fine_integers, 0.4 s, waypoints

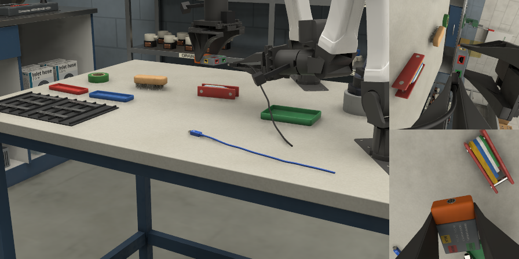R 376 -109 119, -2 3 -100, -77 -64 -1, 44. L 302 -26 112, 73 -68 -12, 7 -10 99, 8. Camera 470 1230 365, -5 -95 -31, -100 5 -1
37607,-10941,11920,-28220,13300,477,4434,30240,-2592,11220,15925,6753,6266,794

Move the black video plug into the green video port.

37085,-10017,11699,-28066,13003,1088,3943,30107,-2891,11402,15904,6717,6225,0
